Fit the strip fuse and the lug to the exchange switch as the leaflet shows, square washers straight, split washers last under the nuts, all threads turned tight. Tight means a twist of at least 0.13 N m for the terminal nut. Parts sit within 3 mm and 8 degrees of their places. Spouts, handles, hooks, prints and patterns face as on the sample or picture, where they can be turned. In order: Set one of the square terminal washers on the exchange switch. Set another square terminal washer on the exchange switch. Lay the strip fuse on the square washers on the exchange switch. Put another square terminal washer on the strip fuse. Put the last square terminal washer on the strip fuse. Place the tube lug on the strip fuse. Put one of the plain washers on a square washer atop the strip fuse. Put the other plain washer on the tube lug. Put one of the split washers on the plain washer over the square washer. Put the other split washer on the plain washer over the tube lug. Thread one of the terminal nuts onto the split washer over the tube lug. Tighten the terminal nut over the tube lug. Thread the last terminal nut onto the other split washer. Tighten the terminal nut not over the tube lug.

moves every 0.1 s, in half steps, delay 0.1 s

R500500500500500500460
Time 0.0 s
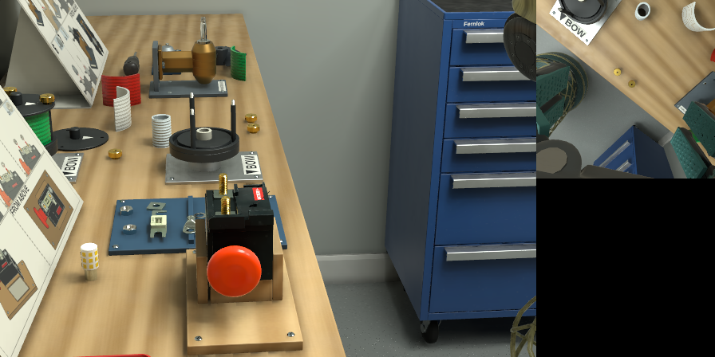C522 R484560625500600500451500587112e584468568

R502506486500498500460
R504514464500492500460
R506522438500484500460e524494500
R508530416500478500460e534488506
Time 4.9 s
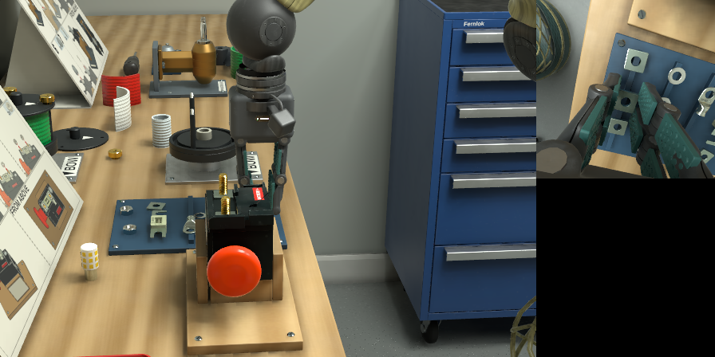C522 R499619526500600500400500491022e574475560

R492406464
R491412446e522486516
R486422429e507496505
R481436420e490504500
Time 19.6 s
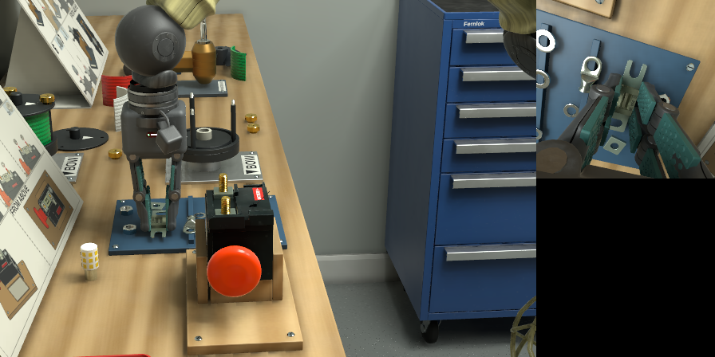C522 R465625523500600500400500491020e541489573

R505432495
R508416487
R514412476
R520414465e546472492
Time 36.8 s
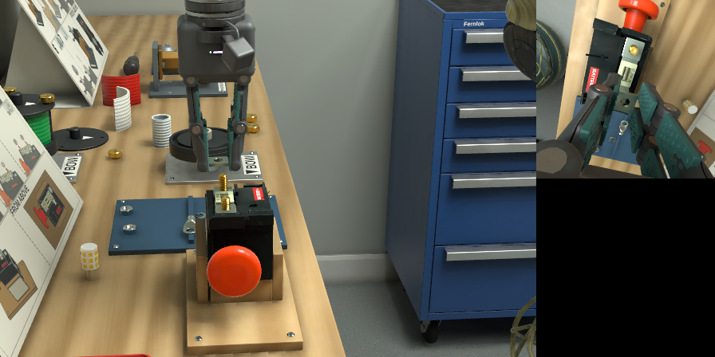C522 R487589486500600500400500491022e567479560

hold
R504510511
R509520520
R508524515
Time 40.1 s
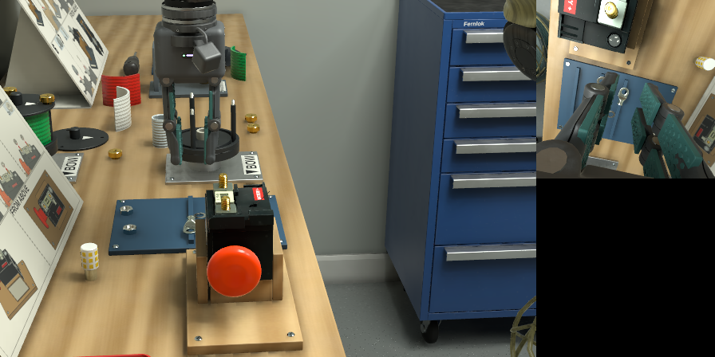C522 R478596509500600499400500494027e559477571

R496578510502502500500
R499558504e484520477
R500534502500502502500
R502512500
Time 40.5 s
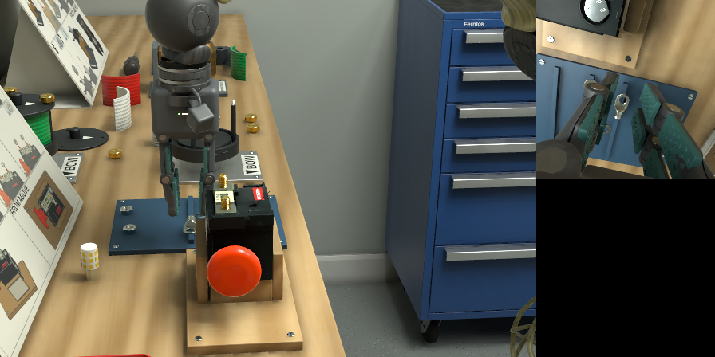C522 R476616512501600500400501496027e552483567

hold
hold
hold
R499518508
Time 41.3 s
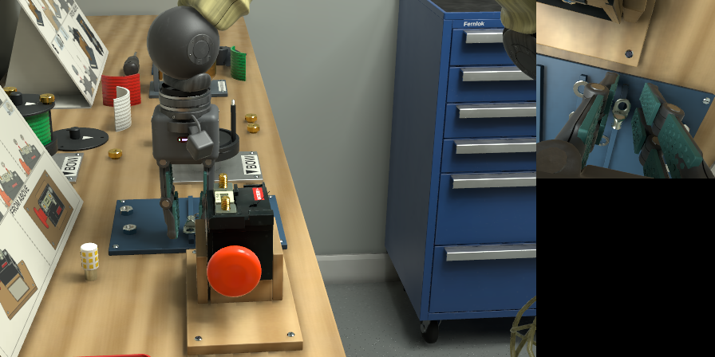C522 R475624515500600500400500496027e549486566

hold
hold
hold
R500500498500500500473
hold
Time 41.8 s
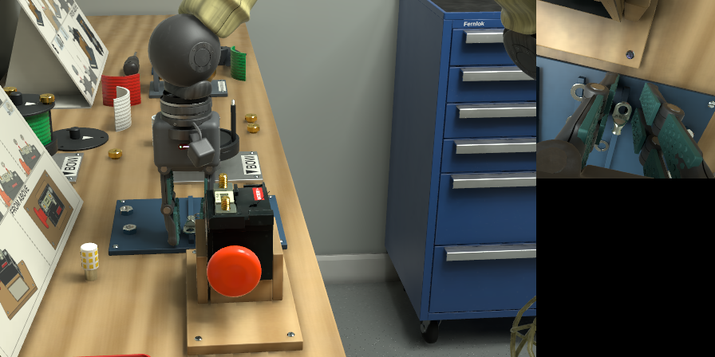C522 R476626515500600500400500496027e548487566

hold
hold
hold
hold
R500480500
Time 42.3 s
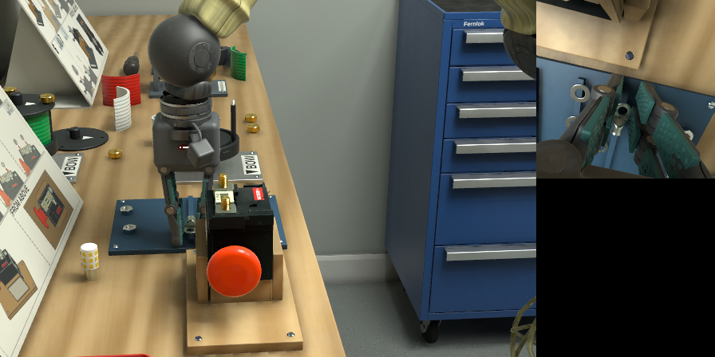C522 R476626515500600500400500496018e548487565

R500456500500504500500
R503430496500528500500
R505416493500554500500
R507412485500570498500
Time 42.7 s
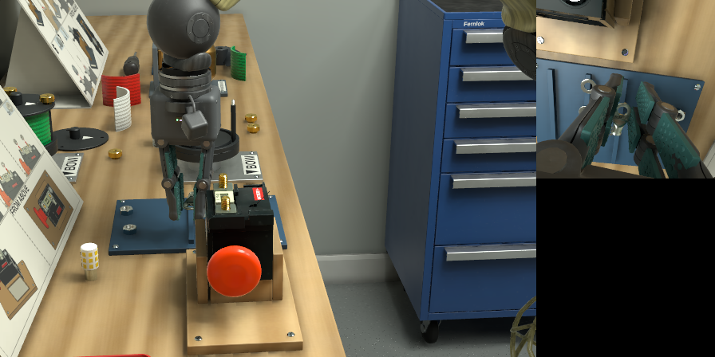C522 R476615514500600500401500511018e553483566

R508418479500578498500e578484448
R511426471500582498500e572490447
R517432460502582500500e555494461
R519442450502580500500e539496476
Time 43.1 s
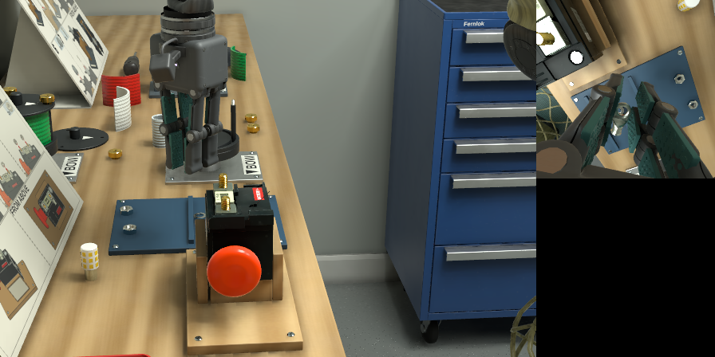C522 R478597509500600500424500565018e569479557

R522454441500582498500e520498491
R525474433498574498500e502500498
R525490435498562500500e494504499
R521506449500546500500e486506500
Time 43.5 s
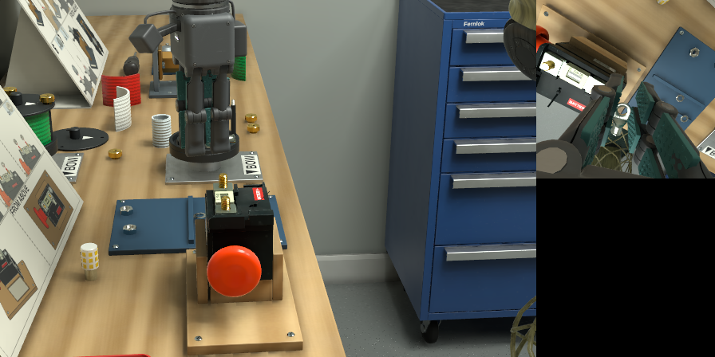C522 R482589498500600500466500594018e574478554

R514514468500530500500e484506501
R505512485498514500500e488502502
Re493500503
hold
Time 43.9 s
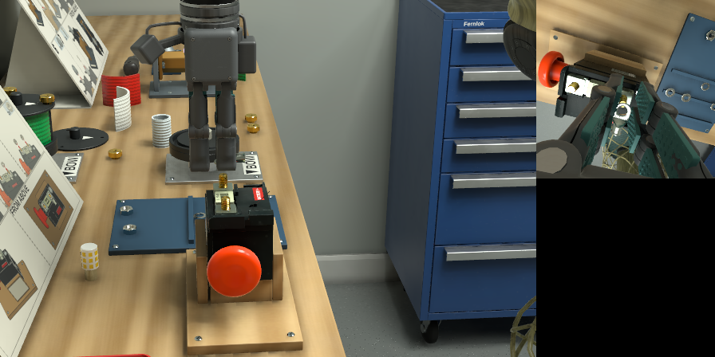C522 R485591489500600500491500600018e572479553

R502500500500500500500
hold
R502510500e491502503
R502522500e482504509
R500524500e480504511
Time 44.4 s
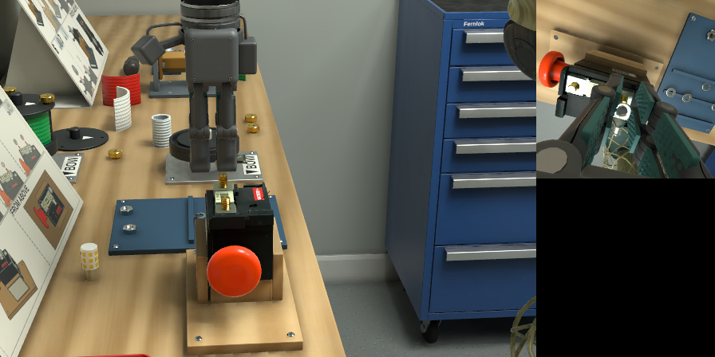C522 R485592490500600500491500600018e571479554

R500516500e482502511
R502508500e488500508
hold
hold
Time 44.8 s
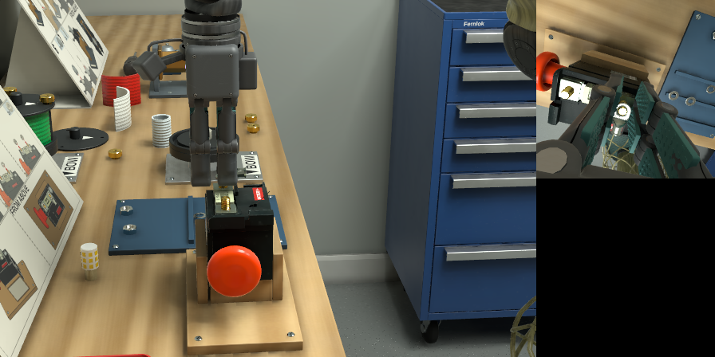C522 R485595490500600500491500600018e567480556

hold
R500504500
R500510500
hold
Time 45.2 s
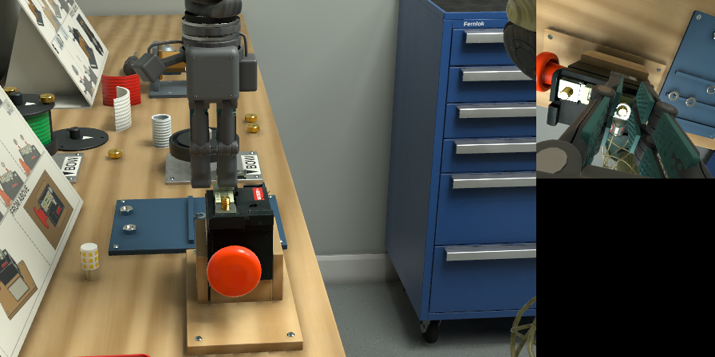C522 R485596490500600500491500600018e567480556

hold
hold
hold
hold
R502500500500500500510
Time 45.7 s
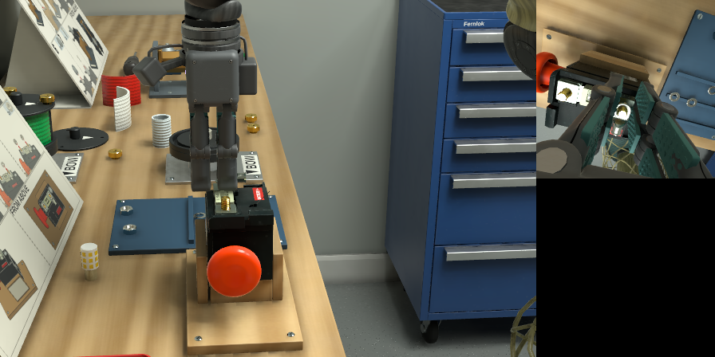C522 R485597490500600500491500600018e567480556

hold
hold
hold
R500488500
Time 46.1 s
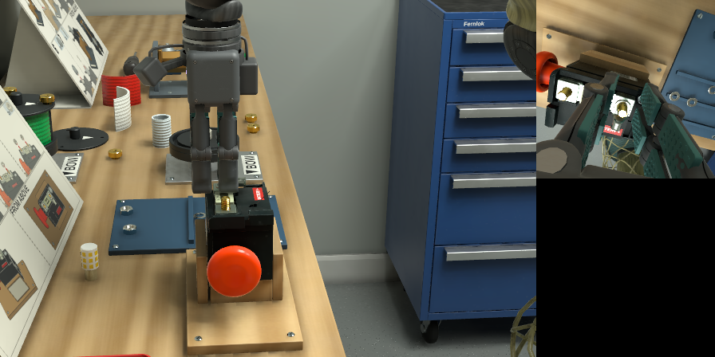C522 R485597490500600500491500600028e567480556

R500466500
R500438500500492500500
R502414502500476500500
R502398511500460500500
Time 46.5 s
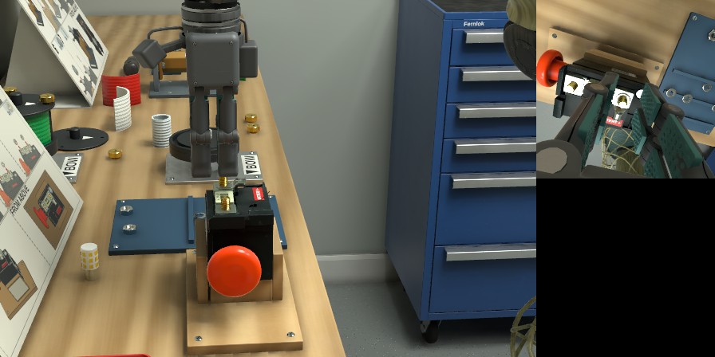C522 R485590490500600500488500599028e569478558

R501396518500450500500
R502420535500444500500
R506466560500438500500
R506518570500436500500
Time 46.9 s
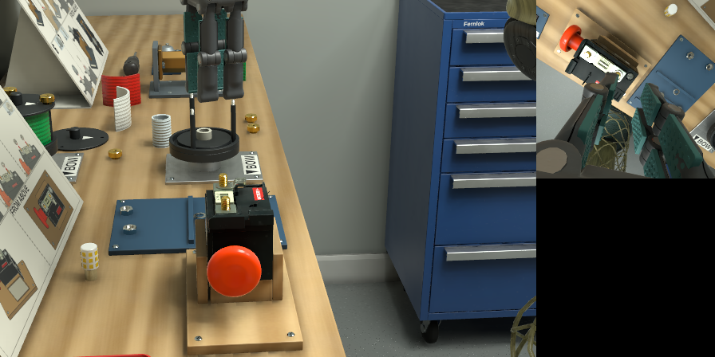C522 R486569494499600500454500589028e569472572

R506564562500432500500
R504592545502432500500
R503602533502434500500
R504602527500436500500
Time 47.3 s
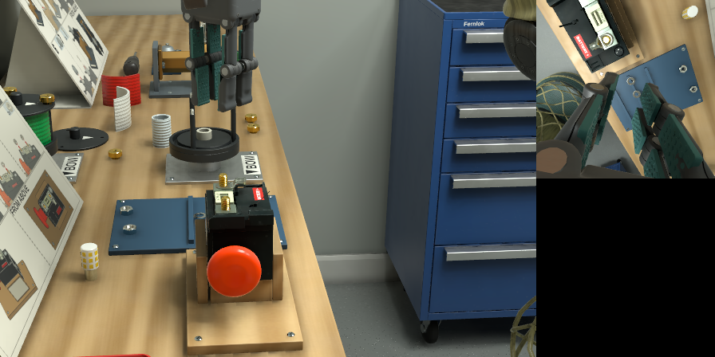C522 R487581507499600500416500555028e560471588

R502602523500438500500
R503602519500444500500
R502596511500454500500
R501580506500466500500
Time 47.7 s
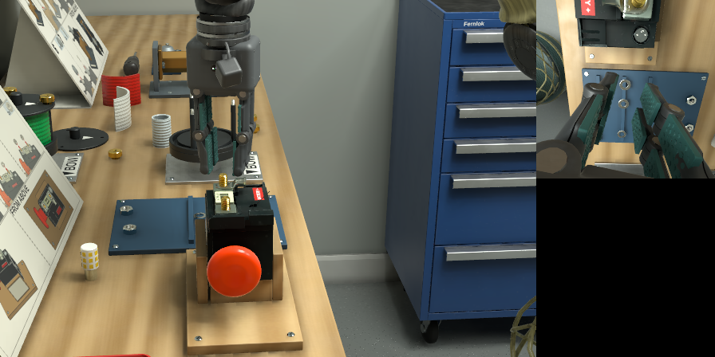C522 R488603512500600500401500511028e546479594

R500558502500476500500
R502534500500486500500e477518502
R502514500
hold
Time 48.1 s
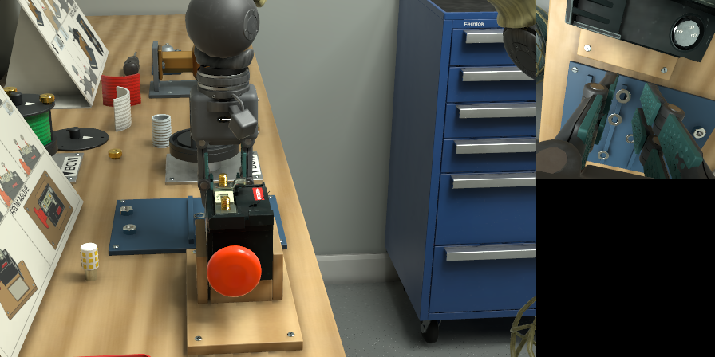C522 R488617513500600500400500491028e538485593

hold
hold
R498516510
R499534520
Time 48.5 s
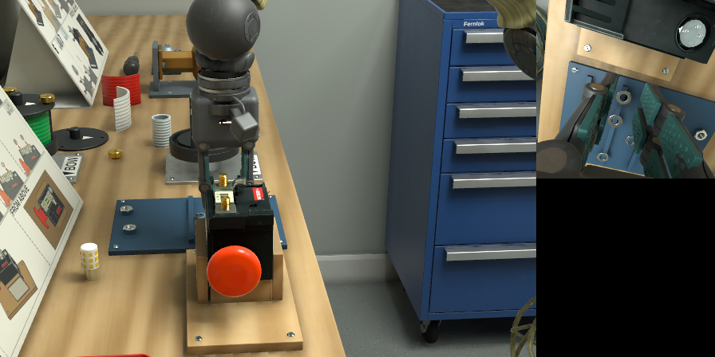C522 R488618513500600500400500491028e537485593

R498540514
R499534504
R502520500
hold
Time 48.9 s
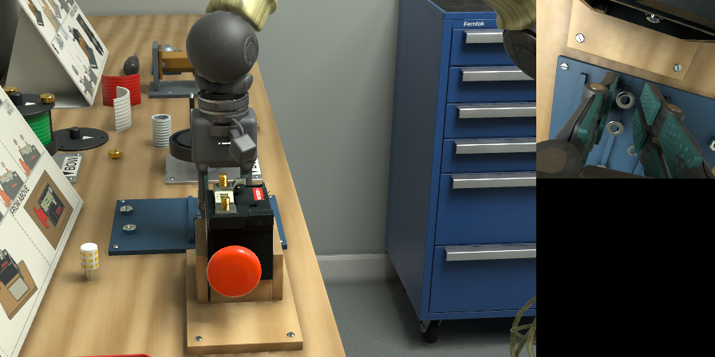C522 R487626516500600500400500491028e535488592

hold
hold
R500500500500500500472
hold
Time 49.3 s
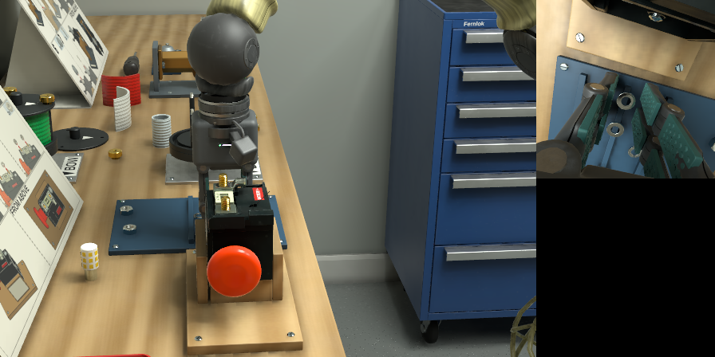C522 R487626516500600500400500491028e534488592

hold
hold
hold
hold
R500480500
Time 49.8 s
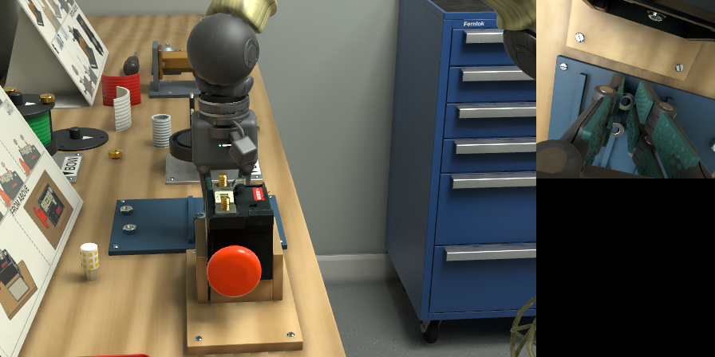C522 R487626516500600500400500491016e534488592

R500456498
R503432496
R503416492
R501406484
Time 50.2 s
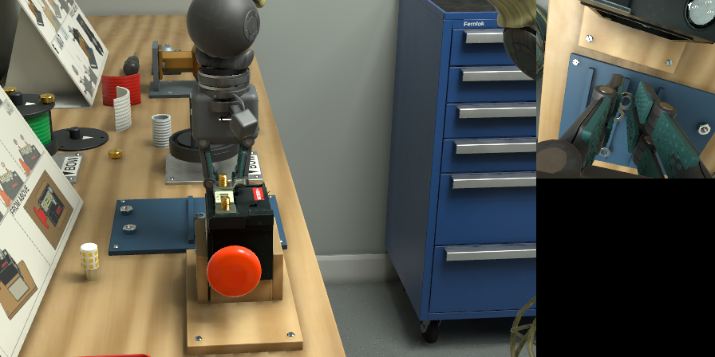C522 R487615516500600500400500491016e538485595

R500404476
R502412462
R503420448
R506436430
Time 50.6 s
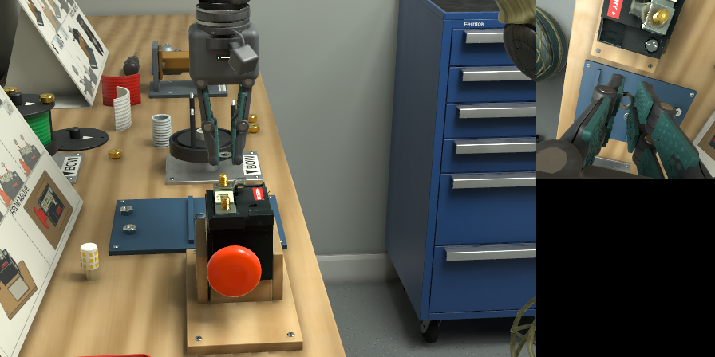C522 R488595509500600500400500491016e544479598

R506456416
R506480406
R504500403
R505514412e487528433
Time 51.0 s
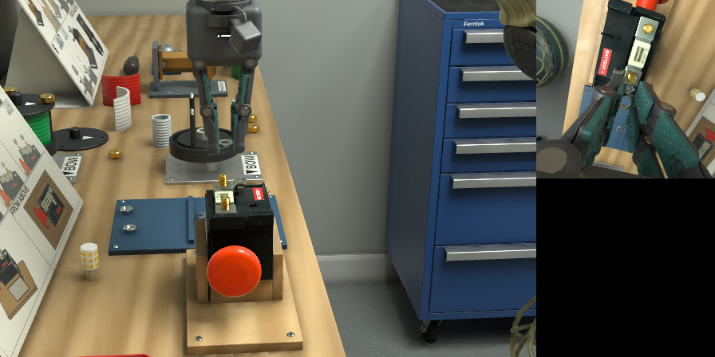C522 R489586491500600501400500491016e546480586

R505520424
R503520446
R502516464
R501508482
